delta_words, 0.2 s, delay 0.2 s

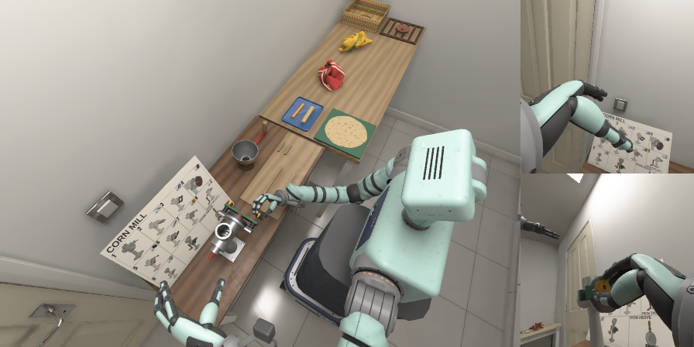R -4 812 309, -52 1 -85, -57 -74 34, 20, tips 13 23 104, 18 55 105, 4 55 105. L -121 467 43, -20 50 84, 97 22 10, 81, tips 13 10 103, 18 -89 104, 3 -89 105. Base. Camera 982, 0 86 51, 100 0 0

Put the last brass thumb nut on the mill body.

R left 4 near 8 tipaway 1 close 15t502514495i499490497m500496499 L right 0
